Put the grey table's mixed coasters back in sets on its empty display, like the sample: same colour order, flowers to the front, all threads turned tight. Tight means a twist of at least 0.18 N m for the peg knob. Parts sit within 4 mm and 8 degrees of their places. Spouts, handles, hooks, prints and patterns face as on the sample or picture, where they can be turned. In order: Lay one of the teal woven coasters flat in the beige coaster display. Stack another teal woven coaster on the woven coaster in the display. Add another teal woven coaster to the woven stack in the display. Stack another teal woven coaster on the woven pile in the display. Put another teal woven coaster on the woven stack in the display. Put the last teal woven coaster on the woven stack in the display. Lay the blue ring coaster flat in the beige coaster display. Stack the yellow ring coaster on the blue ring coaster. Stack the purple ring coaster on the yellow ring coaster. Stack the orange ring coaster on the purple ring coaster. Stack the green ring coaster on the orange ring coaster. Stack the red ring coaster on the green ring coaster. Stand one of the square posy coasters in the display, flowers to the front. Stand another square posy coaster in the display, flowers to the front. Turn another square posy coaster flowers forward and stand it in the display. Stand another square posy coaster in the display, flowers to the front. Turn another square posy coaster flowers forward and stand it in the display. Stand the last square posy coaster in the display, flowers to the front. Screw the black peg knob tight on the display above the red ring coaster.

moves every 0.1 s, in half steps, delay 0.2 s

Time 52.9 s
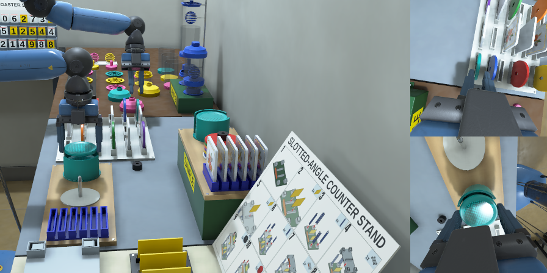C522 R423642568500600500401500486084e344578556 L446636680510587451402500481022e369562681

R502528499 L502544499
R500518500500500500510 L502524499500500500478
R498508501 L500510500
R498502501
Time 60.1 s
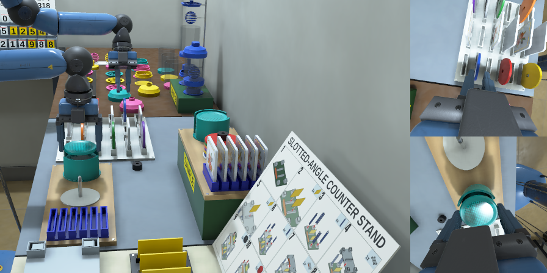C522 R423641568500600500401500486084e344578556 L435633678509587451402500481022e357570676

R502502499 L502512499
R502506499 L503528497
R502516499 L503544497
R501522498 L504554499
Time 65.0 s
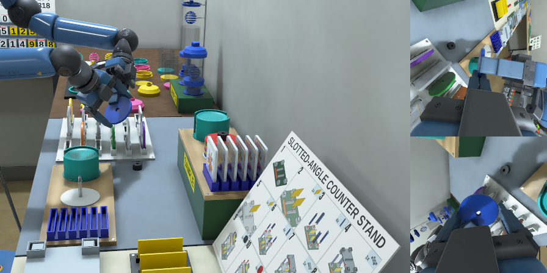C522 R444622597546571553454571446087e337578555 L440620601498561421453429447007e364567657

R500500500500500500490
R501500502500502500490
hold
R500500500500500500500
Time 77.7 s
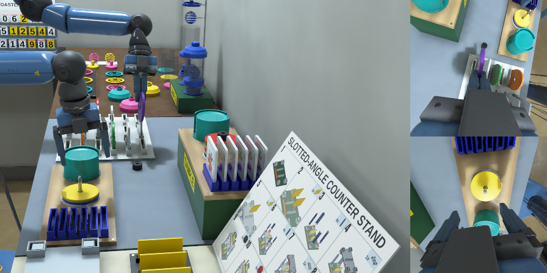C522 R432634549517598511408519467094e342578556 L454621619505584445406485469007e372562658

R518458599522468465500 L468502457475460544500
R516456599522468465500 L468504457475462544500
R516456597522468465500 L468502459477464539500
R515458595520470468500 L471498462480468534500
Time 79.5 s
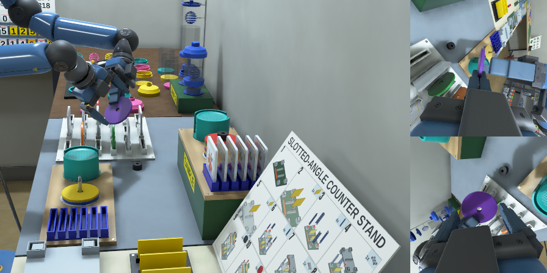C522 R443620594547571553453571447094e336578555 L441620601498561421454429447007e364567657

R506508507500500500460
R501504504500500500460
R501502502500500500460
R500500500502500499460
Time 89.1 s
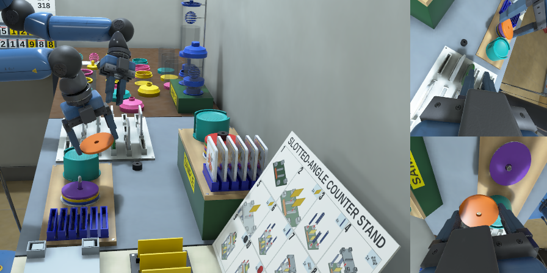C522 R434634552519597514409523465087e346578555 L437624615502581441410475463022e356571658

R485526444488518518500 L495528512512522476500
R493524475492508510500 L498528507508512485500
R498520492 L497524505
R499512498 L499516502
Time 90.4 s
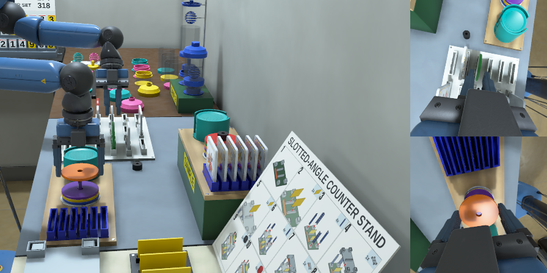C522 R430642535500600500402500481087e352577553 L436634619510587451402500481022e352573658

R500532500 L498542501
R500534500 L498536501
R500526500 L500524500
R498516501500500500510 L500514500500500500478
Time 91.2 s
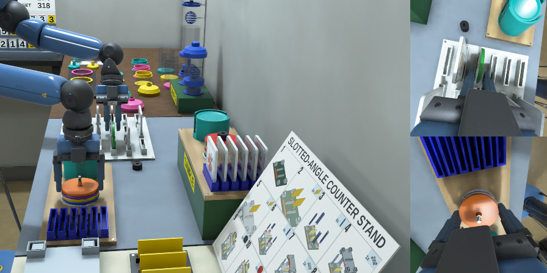C522 R429652535500600500402500481087e353577553 L436645619509587451402500481022e354572657

hold
hold
hold
R500496500 L500498500
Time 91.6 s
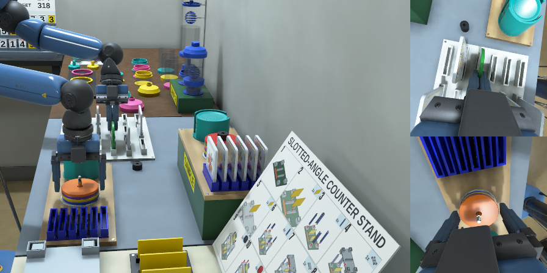C522 R429652535500600500402500481094e353577553 L436645619509587451402500481007e354572657

R500482500 L500486500
R499466502501500498500 L500470500
R503446518504496493500 L500454494496494507500
R506432538507488488500 L503444487490484517500
R513436565513478478500 L509450479483474527500
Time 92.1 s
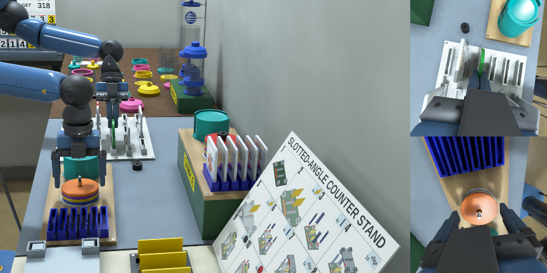C522 R430647535501600501402501480094e351577554 L436641619509587451402499481007e353572658

R518446590518472468500 L511462470479468537500
R520452604521468463500 L512468468476464542500
R521454608523464463500 L513470465474462542500
R519454609523464463500 L515470465474460542500
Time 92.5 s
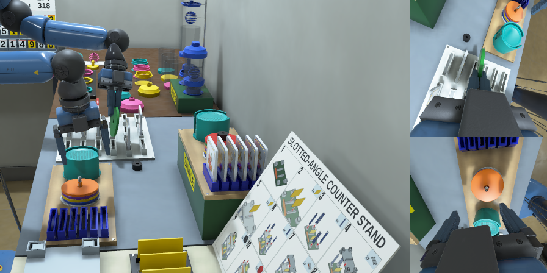C522 R433633551519597513409522465094e341578556 L438631613501581441411473462007e360569657

R519452611523466461500 L514470467476462542500
R517450609525466460500 L513472470479466537500
R516454605523466463500 L509474473482472532500
R518470590519474470500 L503476479487482520500
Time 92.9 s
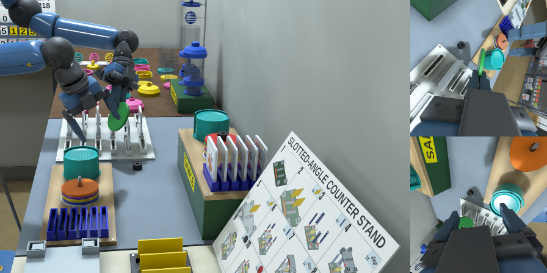C522 R437623575539585536431552450094e334578556 L441625606497568426439440448007e366566657

R517488570513482480500 L496482485494492510500
R513500542508490490500 L493488489
R509506518 L494492493
hold
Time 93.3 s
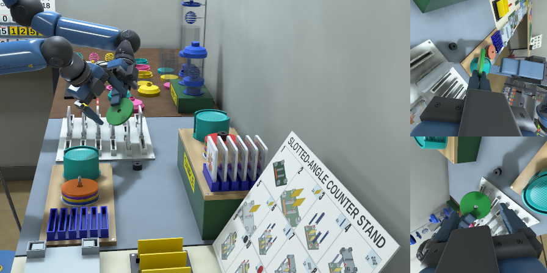C522 R441617593546572552452570447094e334578555 L441620601497561421454429447007e365567657

R502502501
hold
hold
R501502502
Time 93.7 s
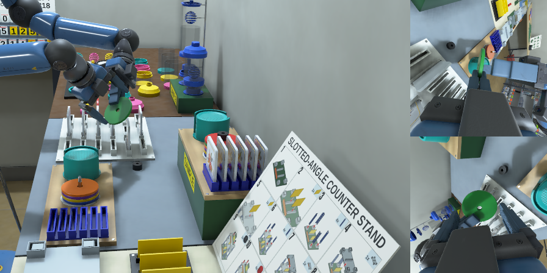C522 R442619594546571553453570447094e335578555 L440620601497561421453429447007e365567657

R503506503
R508512506
R511516510
R509514510
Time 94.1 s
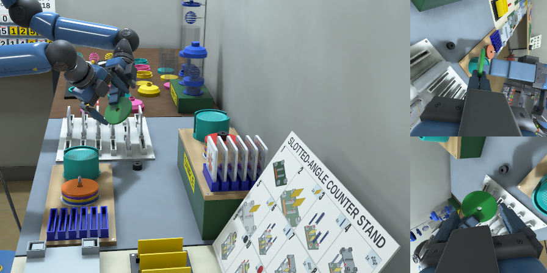C522 R442620595546571553453570447094e336578555 L441620601497561421453429447007e365567657

R506510507499500498460
R503504503499500498460
R500500500500500500460
hold
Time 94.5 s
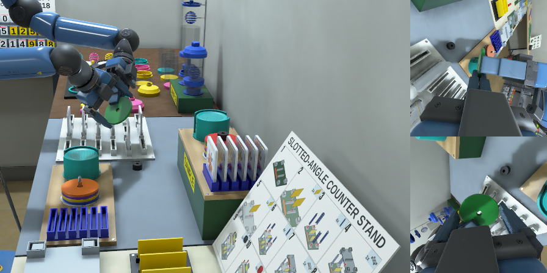C522 R444623596547571553454571447094e337578555 L441620601497561421453429447007e365567657

R500498500500500500460
R500498500500500500490
R500498500502500499490 L500500500500498500515
R500500500502500499490
R500498500500500500500
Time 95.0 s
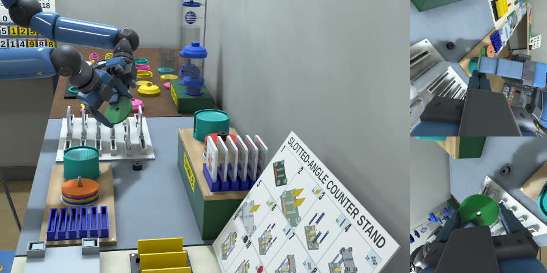C522 R444622596547571553453571447087e337578555 L441620601497561421453429447007e365567657

hold
R498500501 L499498502
R499504496 L498490515499502498500
R498508486501502502500 L496484532501504496500
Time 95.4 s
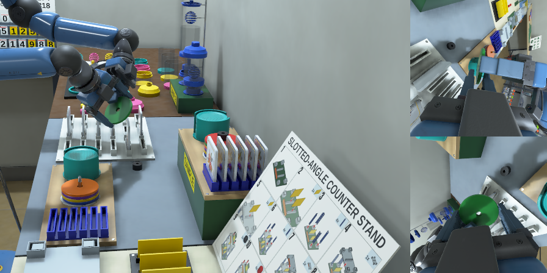C522 R444622596547571553454571447087e337578555 L441620601497561421454429446022e364567657

R494514462496508509500 L486486564506510490500
R487522435488516518500 L471494595511518480500
R481524406483526527500 L459506610517526473500
R475526384477534537500 L451518617520530466500
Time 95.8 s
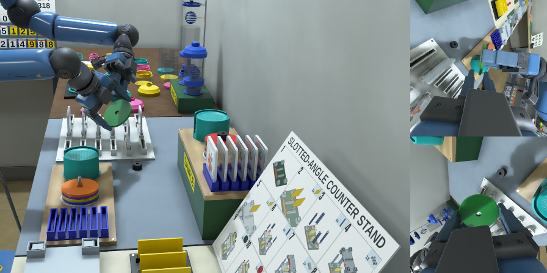C522 R443625590545574550448567447087e337578556 L439617611497564423447434447022e360569661

R471528375474538542500 L449524619521534463500
R470528373475540544500 L450526621522534465500
R470526371475540544500 L452526621522534465500
R470524373475538544500 L452526621523534463500
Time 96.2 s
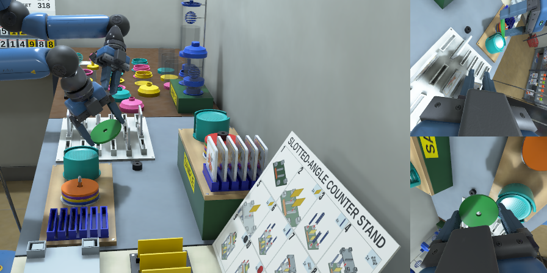C522 R438631566532591526420541455087e340578556 L428621637499575434421459455022e349574666

R472524389475534540500 L452526616521532463500
R476524409480528532500 L455528609520530468500
R483524444487518520500 L466530584516524475500
R493524475492508508500 L479532553510516485500
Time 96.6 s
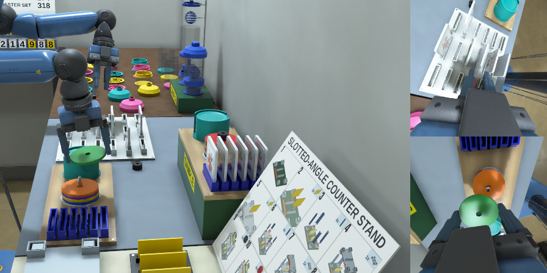C522 R431637540506600505403507475087e350578554 L418626663506584446405488471022e338576668

R498520492497502503500 L490528525506508492500
R501512498 L498518509
L501510502
R500502500 L500502500
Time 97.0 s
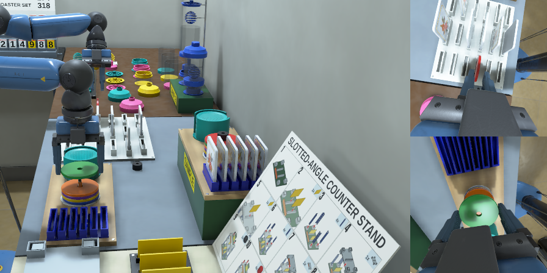C522 R430641535500600500402500481087e352577553 L414632673510586450402500481022e336577668

hold
hold
hold
hold
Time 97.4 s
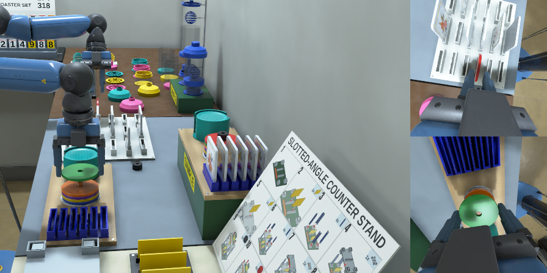C522 R430642535500600500402500481087e352577553 L414633673510586451402500481022e336577668

R498504501 L500512500
R498512501 L500528500
R498524499 L501544502
R498534499 L501552502
R498530501 L500542500
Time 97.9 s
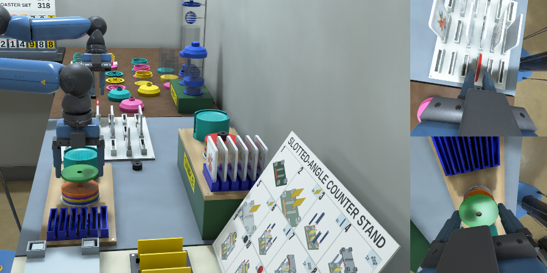C522 R430644535500600500402500481087e352577553 L414637673510586451402500481022e337576669

R500520500500500500510 L500526500502500499478
R500510500 L498512501
L498502501500500500500
hold
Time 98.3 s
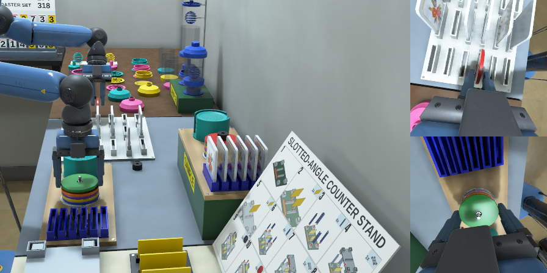C522 R429650535500600500402500481087e353577553 L414645673510587451402500481022e338576669

hold
hold
R500498500 L500498500
R500488500 L500486500
R501474502 L500466500
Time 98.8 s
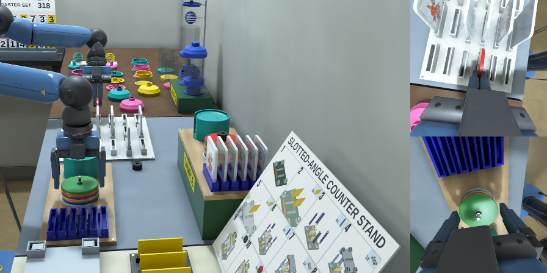C522 R429650535500600500402500481094e353577553 L414645673510587451402500481007e338576669

R501458510503498495500 L500434500
R504446522506492490500 L501408496
R508448544508486485500 L507406480496496507500
R513456563513480478500 L515422457492488515500
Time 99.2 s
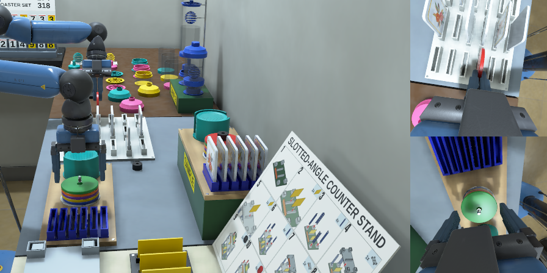C522 R430643536502600502402503480094e350578554 L414635673510587451402500481007e336577668

R516462574516476473500 L531452423487480522500
R515466581517474473500 L542482395481474528500
R515468581517474473500 L547498382480470532500
R515466581517474471500 L548504377480468534500
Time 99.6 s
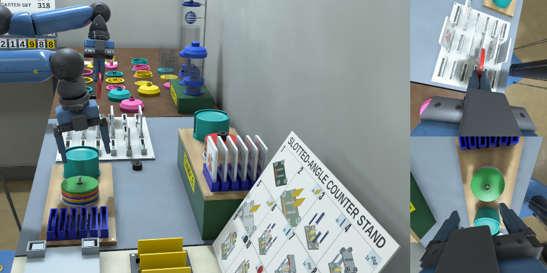C522 R432633551518598513409522466094e342578556 L419621661505584446405486470007e342576668

R515464581517474471500 L550504377478468535500
R513464581517474473500 L550502377478468535500
R513464581517474473500 L550502377478468533500
R513464581517474471500 L550502379480468532500
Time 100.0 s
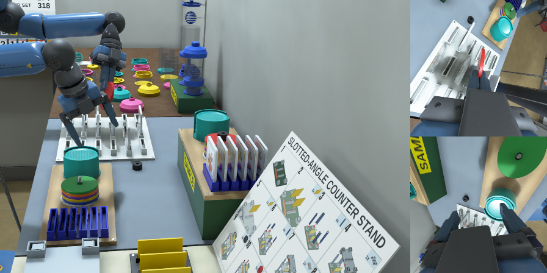C522 R436626568534589529424545453094e335578556 L430622634497575434422457454007e353572664

R513466579517476471500 L545500391481470530500
R511472572516478475500 L537496405484474525500
R513484557512484482500 L520492435490482517500
R515498540508490490500 L505490464496492507500
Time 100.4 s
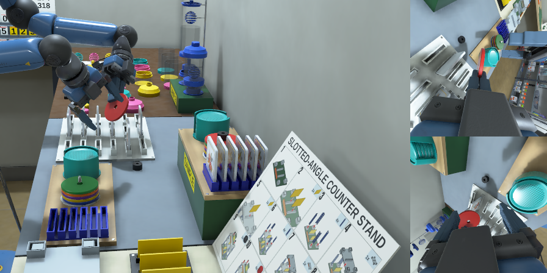C522 R439618586545576547445565447094e332578555 L439622609496564423446434447007e364567658

R511506524 L498490484497496503500
R506508513 L497492495498498501500
L498496499
hold
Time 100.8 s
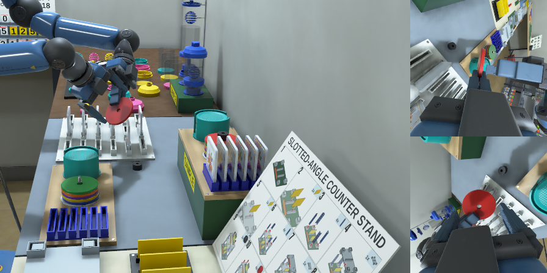C522 R441618594546571553453570447094e335578555 L441620601497561421454429447007e364567657

hold
hold
hold
R499500498
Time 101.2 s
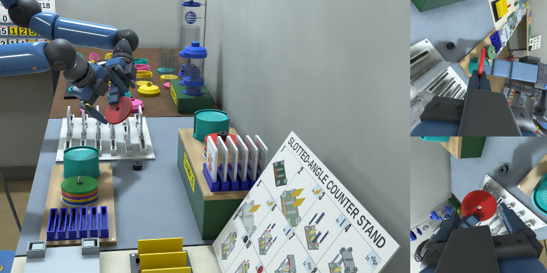C522 R442618594546571553453571447094e335578555 L441620601498561421454429447007e364567657

hold
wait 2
R502502501
R505508505
R510514508
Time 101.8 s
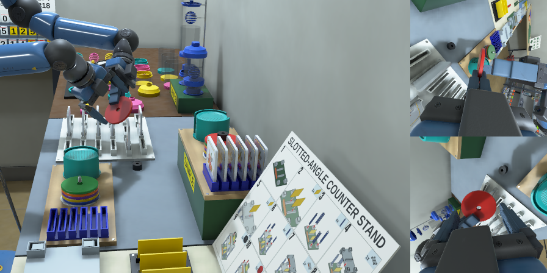C522 R442618594546571553453571447094e335578555 L441620601498561421454429447007e364567657

R513516509
R509514510
R506508507499500498460
R503504503499500498460
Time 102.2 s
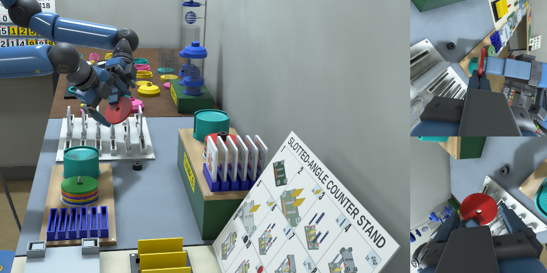C522 R444621596546571553453570447094e337578555 L441620601498561421454429447007e364567657

R501500502500500500460
hold
R500498500500500500490
R500498500500500500490
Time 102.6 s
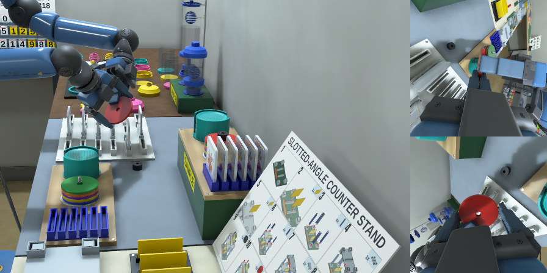C522 R444622596547571553454571447087e338578555 L441620601498561421454429447007e364567657

R500500500500500500490 L500500500500500500515
hold
hold
hold
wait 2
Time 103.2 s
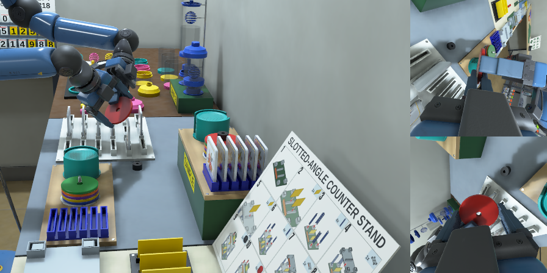C522 R444622596547571553454571447087e338578555 L441620601498561421454429447022e364567657

L499498502
R499502496 L498488517502502499500
R497506488 L494480539505504497500
R494512471498506507500 L478478572514510492500
R490518449493512514500 L461480602527516486500
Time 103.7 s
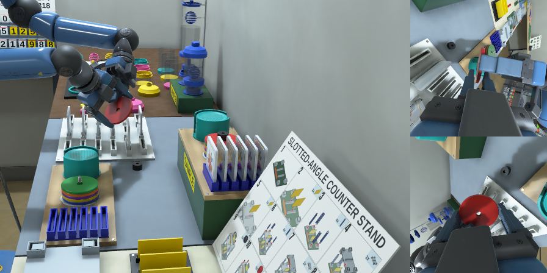C522 R444623596547571553454571447087e337578555 L440618604497562422453430446022e363568658

R484520424487520522500 L449486619536522480500
R479522404481528530500 L442492625541528477500
R476524395478532535500 L440496626543530476500
R476526388477534537500 L440496626546528477500
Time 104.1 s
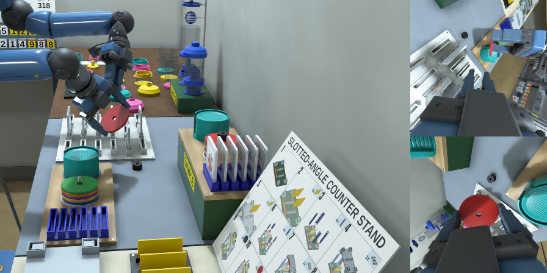C522 R442627582543580543439560449087e337578556 L432614626497578437438449441022e352573663

R476524386477534539500 L443496627546528477500
R474522389477534539500 L443494629546530477500
R472522389475534538500 L443494629546530477500
R472520394477534537500 L443492629545530475500
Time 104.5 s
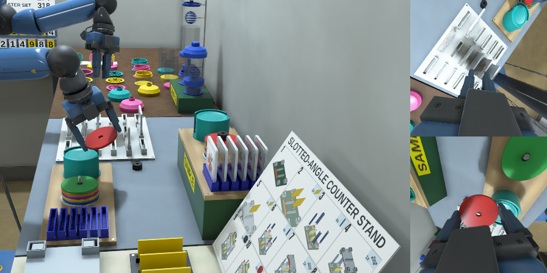C522 R436632558526594521414532460087e343578556 L419613654503594466419482444022e339576664

R475520414481528530500 L443490629545528475500
R483520436485520523500 L445490628545528475500
R490522463491510513500 L447490626546528477500
R496522486497504505500 L451490619544526478500
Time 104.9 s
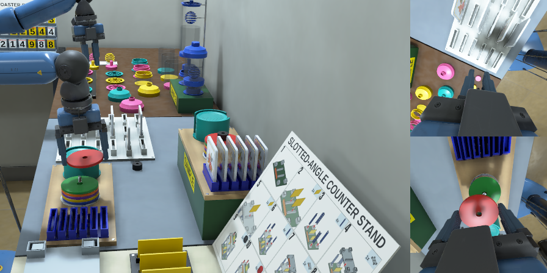C522 R431637538504600503403505478087e351577554 L407611682517599496408514462022e322578662

R499516498 L462492589533520483500
R500510500 L476494556522514490500
L489498528
L498500509
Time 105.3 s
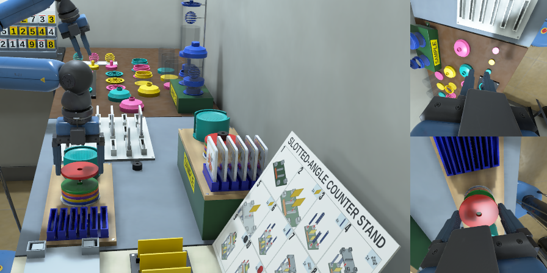C522 R430641535500600500402500481087e352577553 L398609704532593518408535485022e312577656

L502500501502500499500
hold
hold
hold
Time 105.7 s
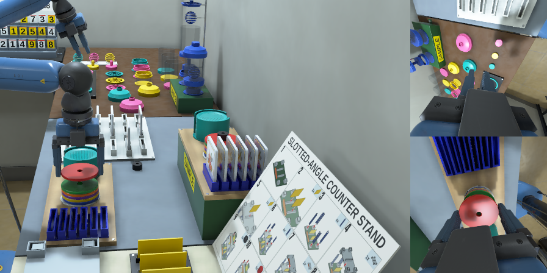C522 R430642535500600500402500481087e352577553 L397609706533592520408536488022e311577656

hold
hold
R501498502
hold
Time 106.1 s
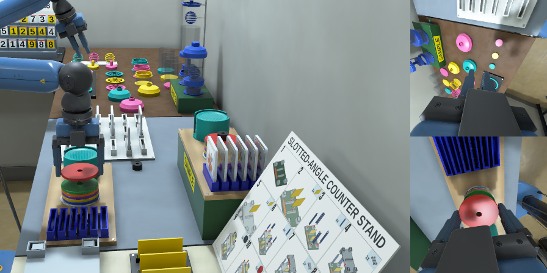C522 R430642535500600500402500481087e352577553 L397609706533592520408536488022e311577656

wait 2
R498504499
R498512499
R498522499
R500528500
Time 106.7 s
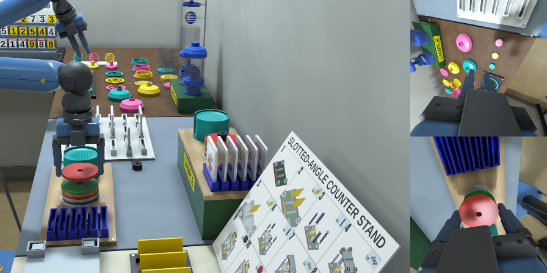C522 R430642535500600500402500481087e352577553 L397609706533592520408536488022e311577656

R500522500
R500514500500500500510
R500508500
hold
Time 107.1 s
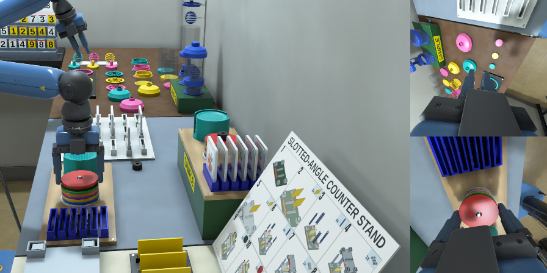C522 R429647535500600500402500481087e352577553 L397609706533592520408536488022e311577656

hold
hold
hold
R498496501
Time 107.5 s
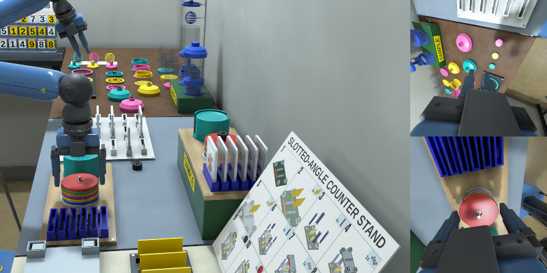C522 R430648535500600500402500481094e353577553 L397609706533592520408536488022e311577656

R499484502
R503470510
R510460537
R516456566500500500460
R521466596498500501460
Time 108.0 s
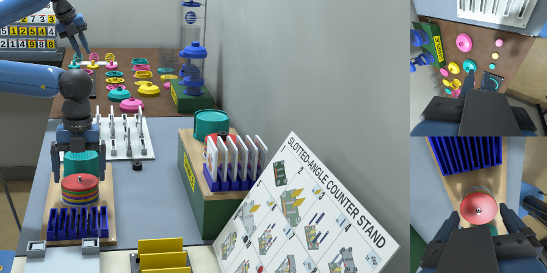C522 R430644537500600500402500481094e352577554 L397609706533592520408536488022e311577656

R525478616500500500460
R527482623500500500460
R527484623502500501460
R529484625502500501460
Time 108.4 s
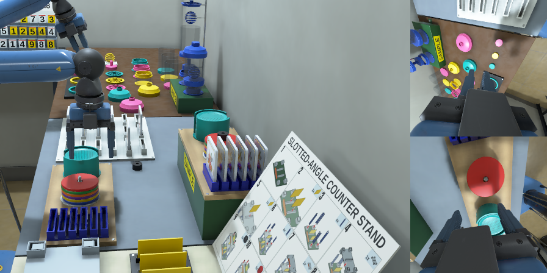C522 R435637558500600499402500481070e356577557 L397609706533592520408536488022e311577656

R527484623502500499474
R527484625
R527484623
R528486619
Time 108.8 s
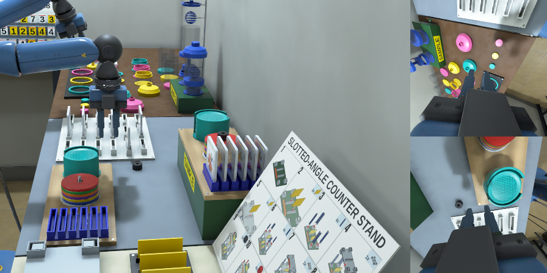C522 R441633586500600500402500481023e366574564 L397609706533592520408536488022e311577656

R525490609
R518500582
R511512549
R506516521
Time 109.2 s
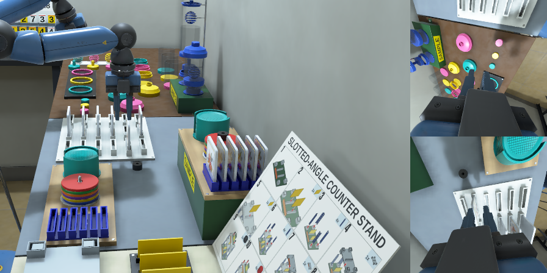C522 R447631611500600500402500481023e376569575 L397609706533592520408536488022e311577656

R501512504
R499506498500500500500
R499502498
hold
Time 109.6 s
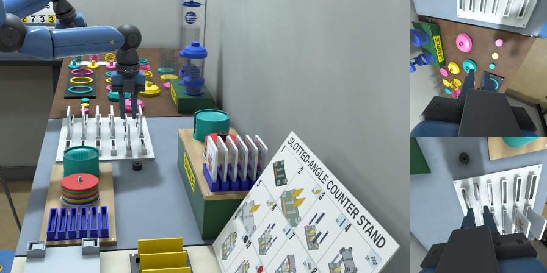C522 R448634615500600500402500481023e378568576 L397609706533592520408536488022e311577656

hold
hold
R499506498
R499512498
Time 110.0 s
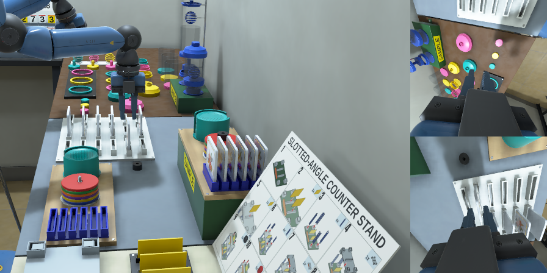C522 R448634615500600500402500481023e378568576 L397609706533592520408536488022e311577656

R500520500
R502526499
R500522500
R500512500500500500478
